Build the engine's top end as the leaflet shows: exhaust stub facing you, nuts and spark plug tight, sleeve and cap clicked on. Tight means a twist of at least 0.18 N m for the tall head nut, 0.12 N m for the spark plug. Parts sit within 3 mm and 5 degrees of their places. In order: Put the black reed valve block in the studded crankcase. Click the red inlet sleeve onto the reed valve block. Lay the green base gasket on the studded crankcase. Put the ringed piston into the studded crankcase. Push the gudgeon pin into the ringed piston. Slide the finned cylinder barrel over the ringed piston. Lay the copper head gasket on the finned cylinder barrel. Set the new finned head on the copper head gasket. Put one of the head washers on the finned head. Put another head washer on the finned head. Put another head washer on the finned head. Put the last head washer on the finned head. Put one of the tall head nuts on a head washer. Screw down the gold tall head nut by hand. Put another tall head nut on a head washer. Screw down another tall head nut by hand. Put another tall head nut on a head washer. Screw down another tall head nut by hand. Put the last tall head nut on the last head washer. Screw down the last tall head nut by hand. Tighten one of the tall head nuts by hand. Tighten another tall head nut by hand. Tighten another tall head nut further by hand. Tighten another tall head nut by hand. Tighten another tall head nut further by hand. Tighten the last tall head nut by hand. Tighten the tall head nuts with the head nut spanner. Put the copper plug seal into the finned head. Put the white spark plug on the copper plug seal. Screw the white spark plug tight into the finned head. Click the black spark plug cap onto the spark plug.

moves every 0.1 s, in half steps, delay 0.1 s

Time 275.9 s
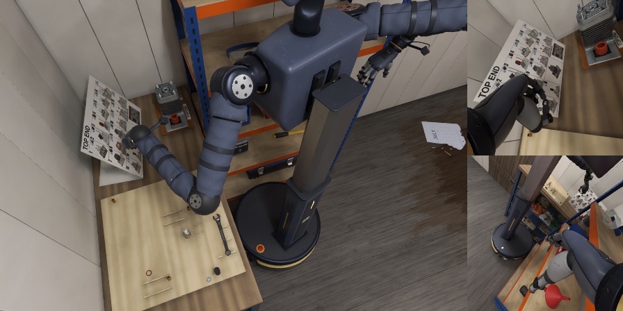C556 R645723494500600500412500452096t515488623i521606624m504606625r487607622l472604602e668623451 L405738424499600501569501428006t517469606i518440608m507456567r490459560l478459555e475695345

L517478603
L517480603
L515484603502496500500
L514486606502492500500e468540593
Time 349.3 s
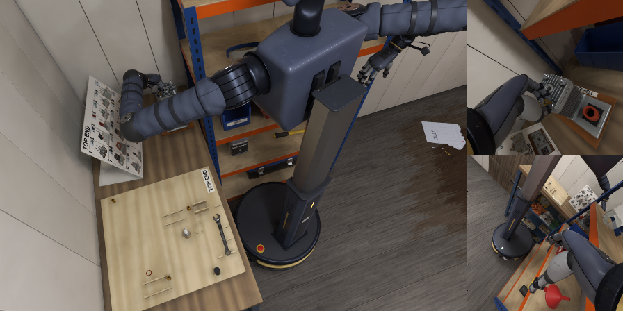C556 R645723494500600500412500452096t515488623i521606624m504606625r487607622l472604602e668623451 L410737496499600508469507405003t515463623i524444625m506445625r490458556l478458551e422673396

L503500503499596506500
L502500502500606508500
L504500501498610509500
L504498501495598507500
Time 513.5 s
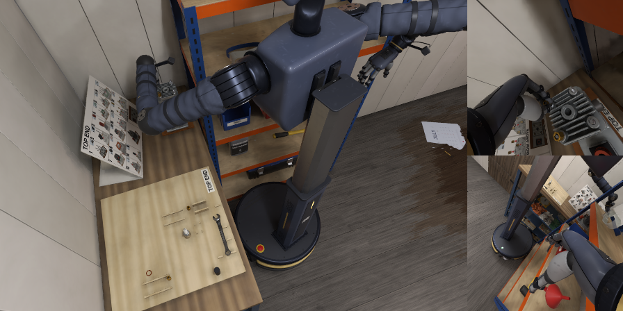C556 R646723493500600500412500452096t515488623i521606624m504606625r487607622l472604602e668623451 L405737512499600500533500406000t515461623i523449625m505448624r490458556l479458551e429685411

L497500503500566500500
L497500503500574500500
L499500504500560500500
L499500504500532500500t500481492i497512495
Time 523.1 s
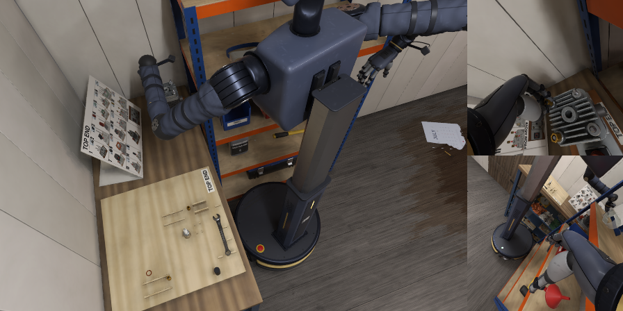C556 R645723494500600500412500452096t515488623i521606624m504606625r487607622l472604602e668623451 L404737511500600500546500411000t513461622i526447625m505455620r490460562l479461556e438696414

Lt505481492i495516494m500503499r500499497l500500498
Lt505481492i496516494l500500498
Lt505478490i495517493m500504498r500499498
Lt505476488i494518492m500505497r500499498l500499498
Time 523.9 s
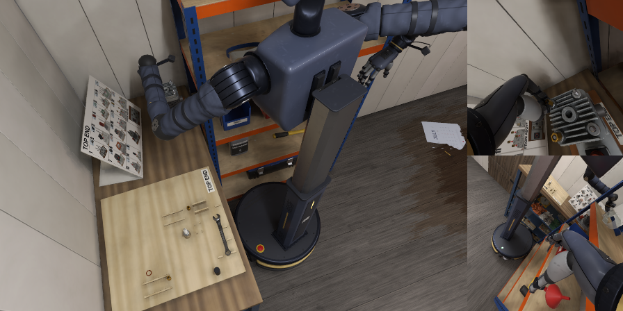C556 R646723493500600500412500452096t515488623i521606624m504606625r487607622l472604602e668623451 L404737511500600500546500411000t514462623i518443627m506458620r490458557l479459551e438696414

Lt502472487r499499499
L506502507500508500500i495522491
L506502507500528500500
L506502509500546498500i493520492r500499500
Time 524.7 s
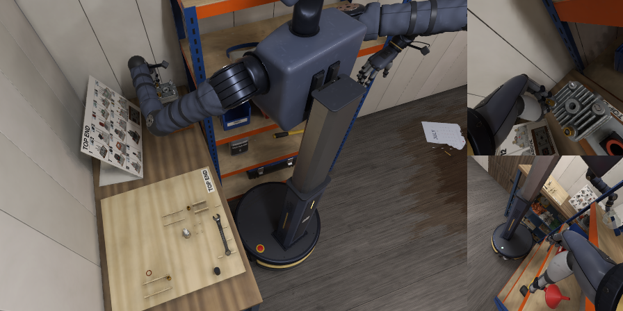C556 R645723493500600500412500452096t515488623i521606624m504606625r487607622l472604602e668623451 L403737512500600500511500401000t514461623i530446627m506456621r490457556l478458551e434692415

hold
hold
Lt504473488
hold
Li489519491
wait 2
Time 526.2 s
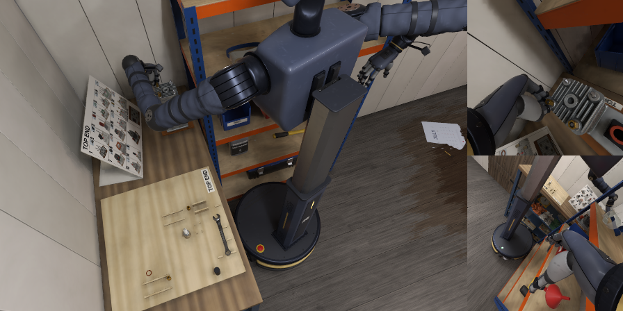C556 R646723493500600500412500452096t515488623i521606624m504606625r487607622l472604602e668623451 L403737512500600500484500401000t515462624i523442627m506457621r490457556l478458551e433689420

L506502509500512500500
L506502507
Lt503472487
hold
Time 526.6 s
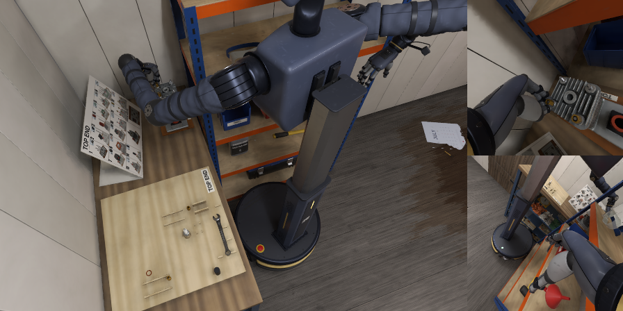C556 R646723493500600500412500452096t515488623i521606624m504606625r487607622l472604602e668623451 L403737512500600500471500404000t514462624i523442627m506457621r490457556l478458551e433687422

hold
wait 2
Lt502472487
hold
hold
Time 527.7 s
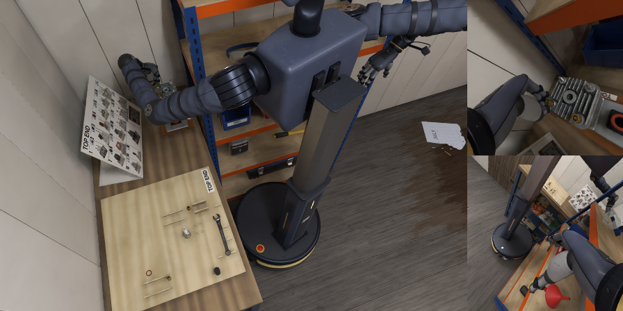C556 R646723493500600500412500452096t515488623i521606624m504606625r487607622l472604602e668623451 L404737512500600500466500406000t514462623i522442627m506457621r490457556l478458551e433687424

L507502511498548500500
L506502509500532500500
hold
Lt500472487i497521491
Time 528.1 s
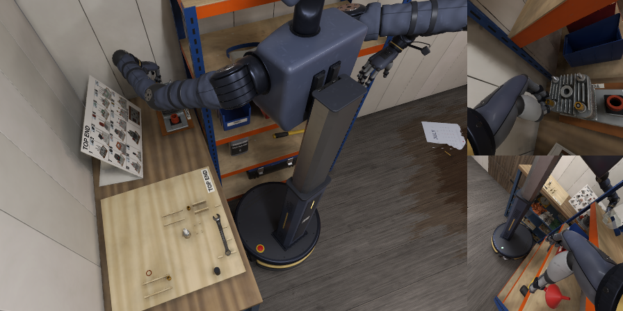C556 R646723493500600500412500452096t515488623i521606624m504606625r487607622l472604602e668623451 L404737513500600500439500421000t514463624i522443627m506457621r490457556l478458551e433680435

hold
hold
hold
Lt499472487
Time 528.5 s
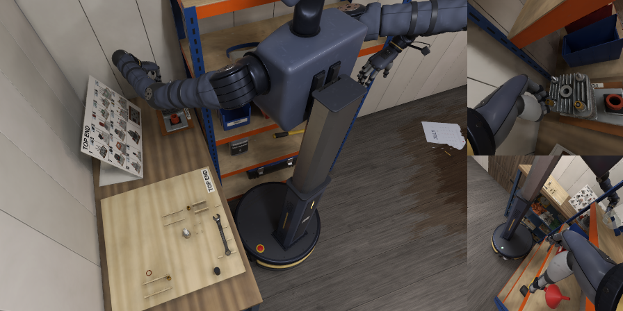C556 R646723493500600500412500452096t515488623i521606624m504606625r487607622l472604602e668623451 L404737513500600500438500422000t514463623i522443627m506457621r490457556l478458551e433680435

hold
hold
hold
hold
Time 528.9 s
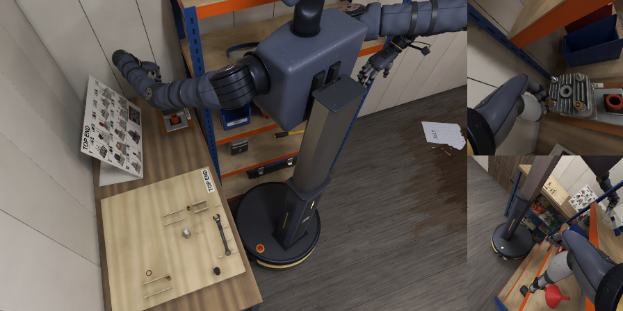C556 R646723493500600500412500452096t515488623i521606624m504606625r487607622l472604602e668623451 L404737513500600500438500422000t513462623i522443627m506457621r490457556l478458551e433680435

L500500502
hold
Lt498473487
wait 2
L500500502
hold
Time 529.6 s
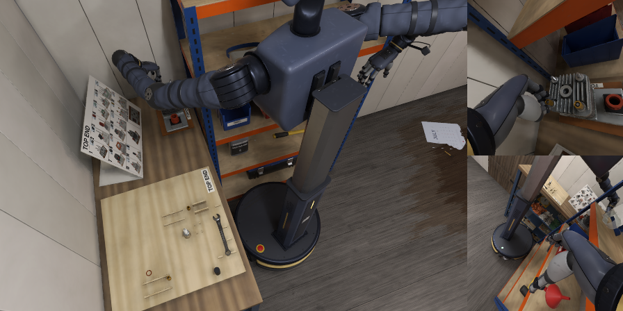C556 R646723493500600500412500452096t515488623i521606624m504606625r487607622l472604602e668623451 L404737513500600500438500422000t513462623i522442627m506456621r490457556l478458551e433680435

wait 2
Lt498483493i499514495m499503498
Lt500497499i500502499m500500499
Lt500501500i499499500m500499500
Lt499502500i499498500m501497500
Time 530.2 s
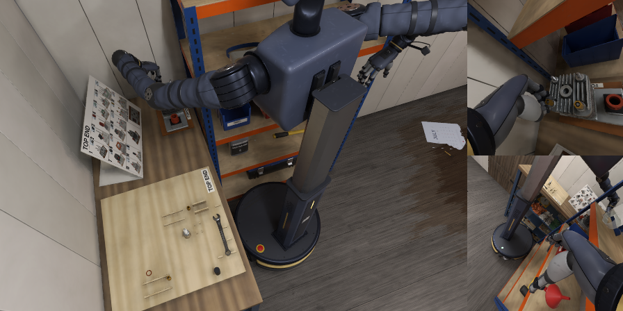C556 R646723494500600500412500452096t515488623i521606624m504606625r487607622l472604602e668623451 L404737513500600500438500422000t513462623i524442627m506456621r490457556l478458551e433680434

Lt499503500i499497500m501496501
Lt499505500i499493499m501490501r500501501l500501501
L500500498t501513500i500488499m502480503r500500503
Lt501511500i500492498m501481503r500501504l500501504
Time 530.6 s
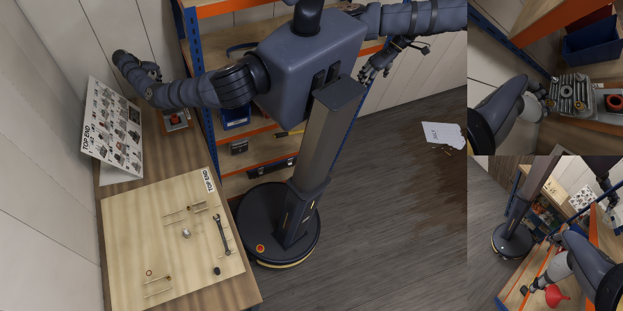C556 R646723494500600500412500452096t515488623i521606624m504606625r487607622l472604602e668623451 L404737513500600500438500422008t513467624i523438627m507451621r490457556l478459551e433680435

Lt502505501i501497499m499487503r500503505
Lr500502506l501501506
Lm499498501
Lr500499503l501501504
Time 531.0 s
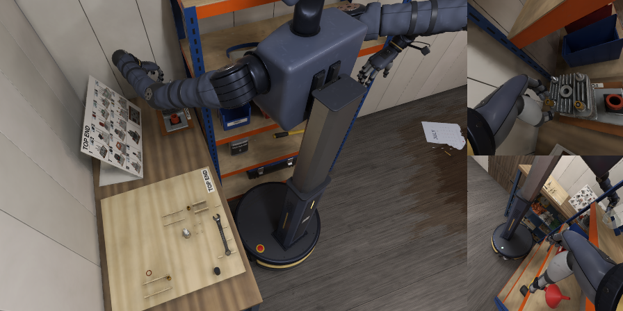C556 R646723494500600500412500452096t515488623i521606624m504606625r487607622l472604602e668623451 L404737513500600500438500422030t515476625i523430626m507432625r490460562l478460556e433680434

L500498502r500500502l500500502
L503492503
L505482505
L503472503
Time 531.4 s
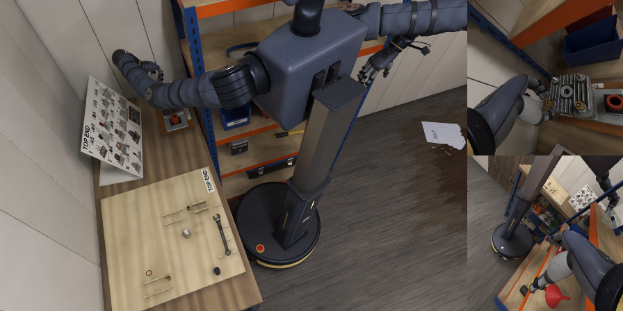C556 R646723494500600500412500452096t515488623i521606624m504606625r487607622l472604602e668623451 L404736513500600500438500422030t515476625i523430626m507431625r490460566l478461559e433680435

L500472502
L500484500
L500494500
hold
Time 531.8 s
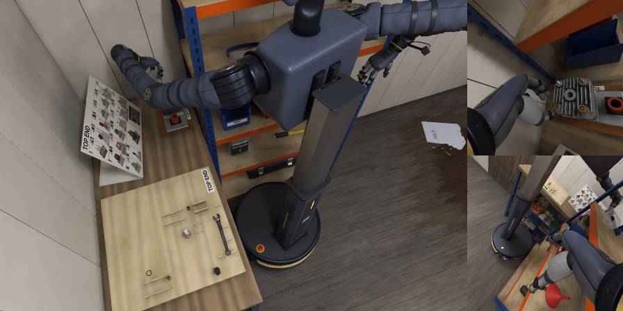C556 R646723494500600500412500452096t515488623i521606624m504606625r487607622l472604602e668623451 L404731514500600500438500422030t515476625i523430626m507431625r490460566l478461560e432680434

hold
hold
hold
L502500502
hold
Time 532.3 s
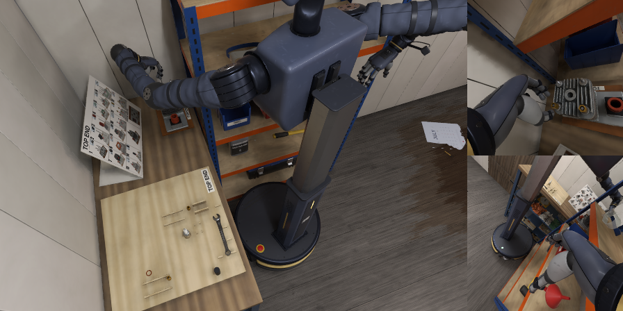C556 R646723494500600500412500452096t515488623i521606624m504606625r487607622l472604602e668623451 L404731514500600500438500422030t515476625i523430626m507431625r490460566l478461560e432679434

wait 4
L500500500
hold
hold
L509492477500490500500
L519486450500480500500
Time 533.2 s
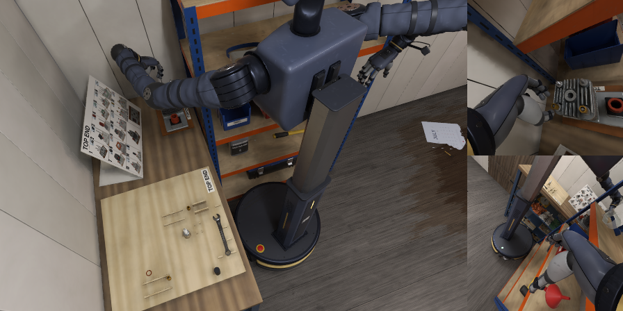C556 R646723494500600500412500452096t515488623i521606624m504606625r487607622l472604602e668623451 L405731514500600500438500422030t515476625i523430626m507431625r490460566l478461560e432679434

L529490420500478500500
L535496402502480498500
L539504395502484498500
L540508398500486498500
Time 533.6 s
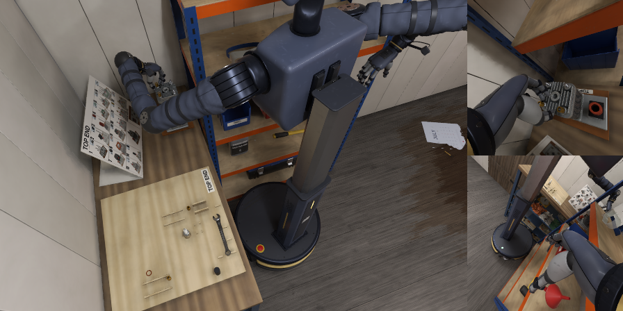C556 R646723494500600500412500452096t515488623i521606624m504606625r487607622l472604602e668623451 L411729499500600500450500413030t515476625i523430626m507431625r490460566l478461560e431688410

L537514401500488498500
L534516400500488498500
L532520398500488500500e512464380
L532522396500488500500
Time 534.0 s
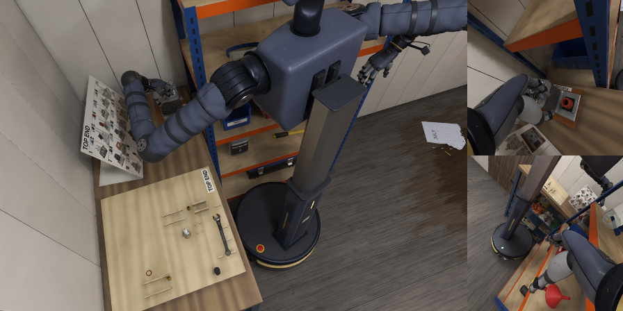C556 R646723494500600500412500452096t515488623i521606624m504606625r487607622l472604602e668623451 L419732477500600500460500409030t515476625i523430626m507431625r490460566l478461560e433687382

L530524397500488498500
L529526401500486498500e511416405
L523526415498488498500e506412427
L520524426498490498500e506424447
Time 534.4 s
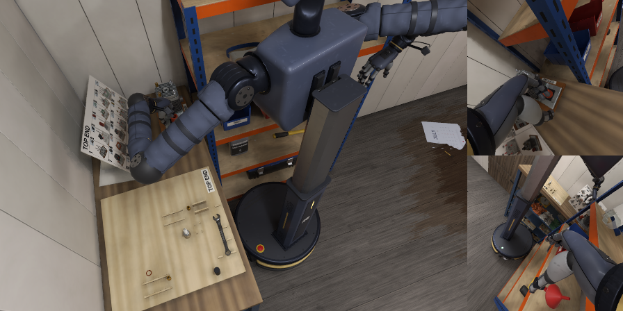C556 R646723493500600500412500452096t515488623i521606624m504606625r487607622l472604602e668623451 L426737455500600501469501405030t515476625i523430626m507431625r490460566l478461560e436673358

L519526432500490500500e526462451
L519530424500488500500e565512436
L520534407500484498500e594532425
L519538397498480498500e611536427
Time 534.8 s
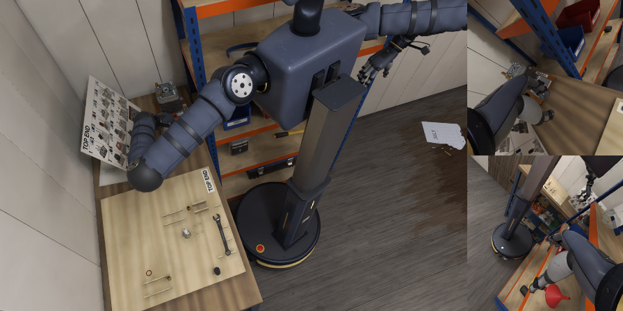C556 R645723494500600500412500452096t515488623i521606624m504606625r487607622l472604602e668623451 L430742439500600501477501403030t515476625i523430626m507431625r490460566l478461560e444665345

L521538395498478500500e633546437
L521538397498476500500e653556451
L522538399498474500500e659556470
L524536400498472500500e658552490
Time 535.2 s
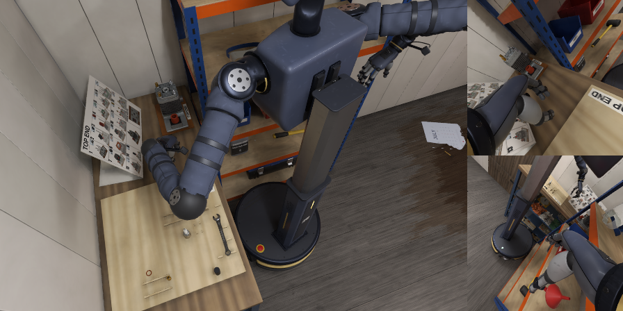C556 R646723493500600500412500452096t515488623i521606624m504606625r487607622l472604602e668623451 L435750417500600501494501400030t515476625i523430626m507431625r490460566l478461560e472675332

L526534400498472498500e652546508
L528532399500472498500e641542525
L529530403500472500500e630540540
L529526413498474500500e606530541
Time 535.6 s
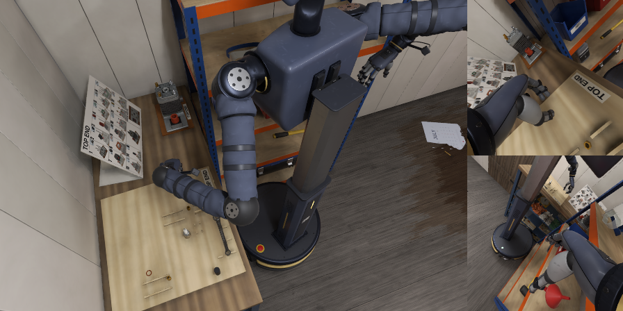C556 R646723494500600500412500452096t515488623i521606624m504606625r487607622l472604602e668623451 L440757394500600501515501401030t515476625i523430626m507431625r490460566l478461560e506685333

L528524424498476498500e574508526
L523522437500480498500e548496514
L515522451500484500500
L508514473500490500500
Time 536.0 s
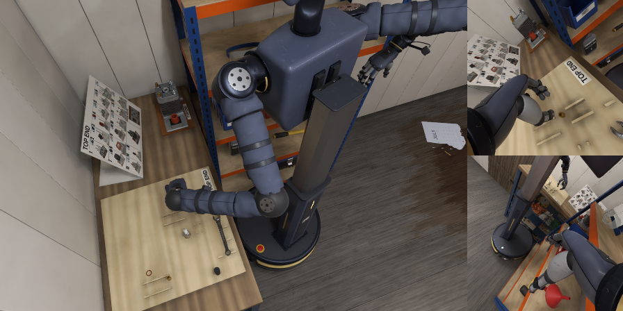C556 R646723494500600500412500452096t515488623i521606624m504606625r487607622l472604602e668623451 L446762377500600500533500405030t515476625i523430626m507431625r490460566l478461560e524688340

hold
hold
L500500500
hold
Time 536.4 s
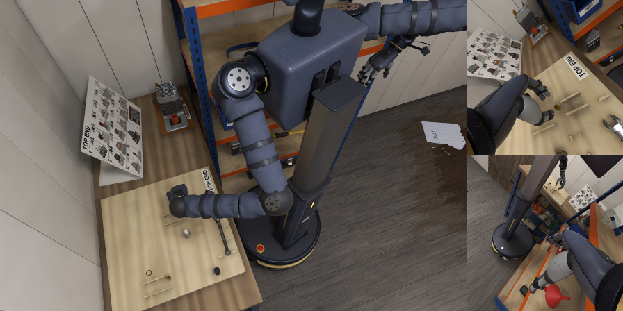C556 R646723494500600500412500452096t515488623i521606624m504606625r487607622l472604602e668623451 L448763374500600501537501407030t515476625i523430626m507431625r490460566l478461560e526687340

hold
hold
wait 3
L498500502
hold
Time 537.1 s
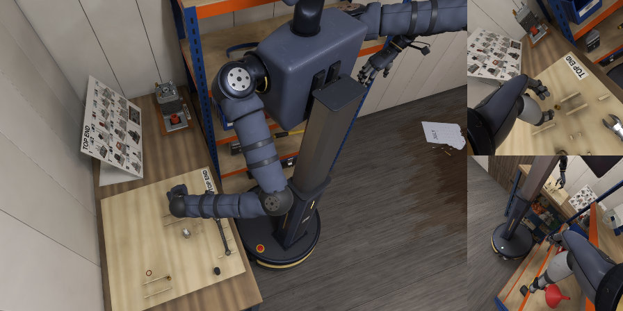C556 R646723494500600500412500452096t515488623i521606624m504606625r487607622l472604602e668623451 L448764374500600500537500407030t515476625i523430626m507431625r490460566l478461560e526687340

L498500500
hold
hold
L502520500
L503540497
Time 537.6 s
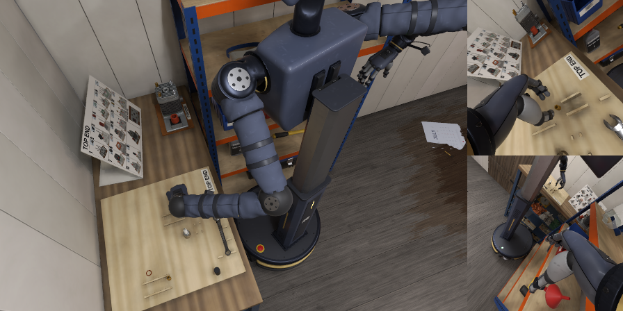C556 R646723494500600500412500452096t515488623i521606624m504606625r487607622l472604602e668623451 L447764374500600500537500407030t515476625i523430626m507431625r490460566l478461560e526687340

L502548498
L502548500
L500542500498500500500
L500530500
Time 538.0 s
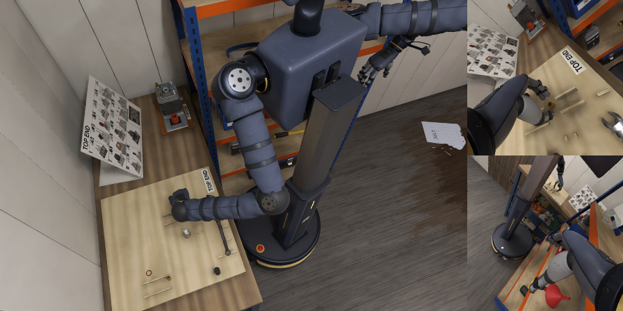C556 R646723494500600500412500452096t515488623i521606624m504606625r487607622l472604602e668623451 L448773373500600501537500407030t515476625i523430626m507431625r490460566l478461560e524692343

L500516500
hold
hold
hold
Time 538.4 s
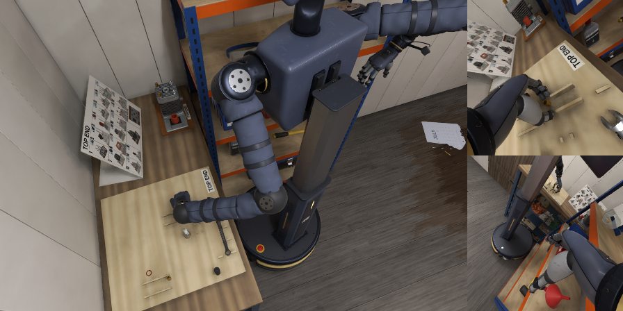C556 R646723494500600500412500452096t515488623i521606624m504606625r487607622l472604602e668623451 L448777373500600500537500407030t515476625i523430626m507431625r490460566l478461560e523694344

L500500500
Li500501500
Lt500500499
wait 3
Lt500497501i500505500m499505500
Li500506500
Lt500496501i500506500m500505500
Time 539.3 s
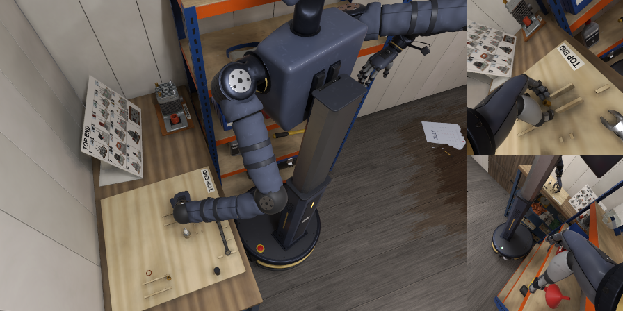C556 R646723494500600500412500452096t515488623i521606624m504606625r487607622l472604602e668623451 L448777373500600500537500407026t515474624i524434626m506434626r490460566l478461560e523694344

Lt500494500i500506500m500505500
Lt500494500i500506500m500505500
Lt500493500i500506500m500506500
Lt500494500i500507500m500506500
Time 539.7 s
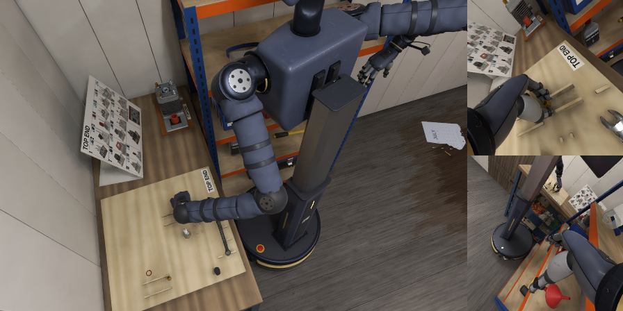C556 R646723494500600500412500452096t515488623i521606624m504606625r487607622l472604602e668623451 L448777373500600500537500407013t515469625i524441626m506440626r490460566l478461560e523693344

Lt500493499i500507499m500506499
Lt500495498i500503499m500502499
Lt500494498m500502499
Lt500498500i500499500m500500499
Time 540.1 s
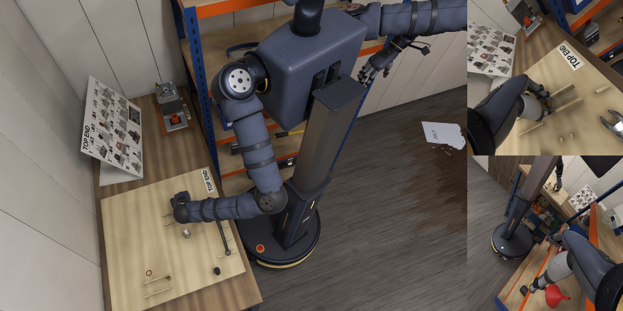C556 R646723494500600500412500452096t515488623i521606624m504606625r487607622l472604602e668623451 L448777373500600500537500407007t515466625i524446626m506443626r490460566l478461560e523693344

Lt500502500i500499500m500499500
Lt500503500i500497500m500498500
Lt500505500i500496500m500497500
Lt500505500i499495500m500496500
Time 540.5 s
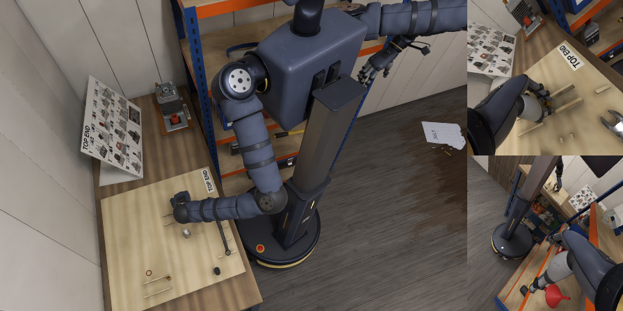C556 R646723494500600500412500452096t515488623i521606624m504606625r487607622l472604602e668623451 L448777373500600500537500407010t515468625i524443626m506441626r490460566l478461560e523693344

Lt500512500i499487500m500489500
Lt500515499i500486500m500488500
Lt500514499
Lt500503500
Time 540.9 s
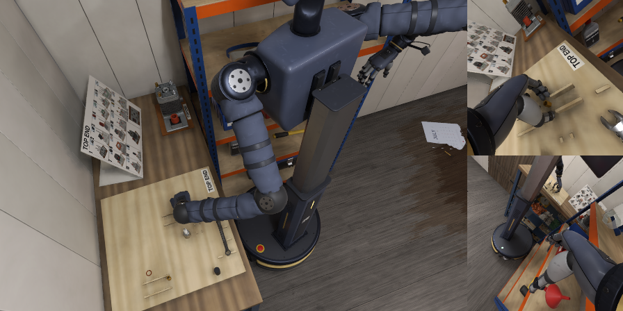C556 R646723494500600500412500452096t515488623i521606624m504606625r487607622l472604602e668623451 L448777373500600500537500407032t515479625i523432626m506431626r490460566l478461560e523694344

Lt500496500i500499500
hold
L500496500
L500472500
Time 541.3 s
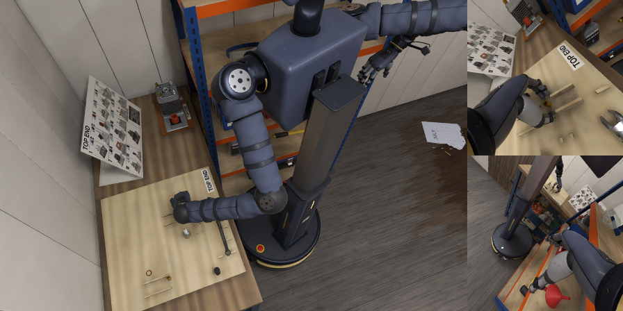C556 R646723494500600500412500452096t515488623i521606624m504606625r487607622l472604602e668623451 L448777373500600500537500407037t515480624i524427626m506428626r490460566l478461560e523694344

L498448500t500499500
L498438500
L500444500
L500466500
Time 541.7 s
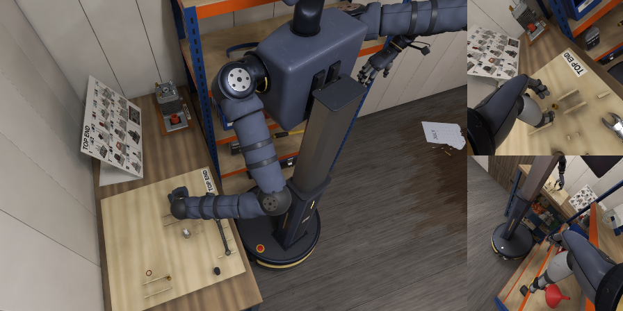C556 R646723494500600500412500452096t515488623i521606624m504606625r487607622l472604602e668623451 L448766373500600500537500407036t515479624i524427626m506428626r490460566l478461560e525689341

hold
hold
hold
hold
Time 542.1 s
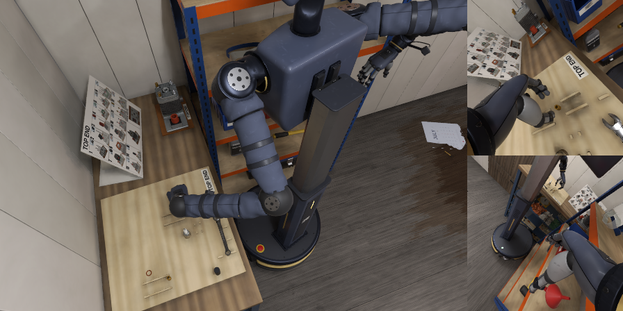C556 R646723494500600500412500452096t515488623i521606624m504606625r487607622l472604602e668623451 L448764374500600500537500407036t515479624i524427626m506428626r490460566l478461560e526687340

hold
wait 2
L502518500t500496499i500503499m500503499
L503538497t501482496i499510498m500509497r500500498l501500498
L503548497t500494499i499504499m500504499r500500499l501500500
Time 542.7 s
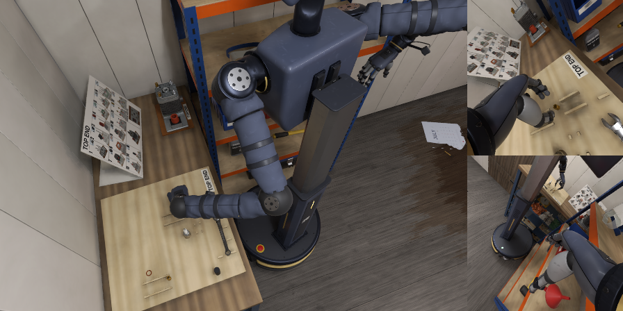C556 R646723494500600500412500452096t515488623i521606624m504606625r487607622l472604602e668623451 L448766373500600500537500407032t515476624i524429625m506429625r490460566l478461559e526688341

L502548500t501483495i499510498m500509497r500500498l500500498
L502540500t499508502i501497501m500497501r500500501l500500501
L500530500m500496502
L500516500t499512503
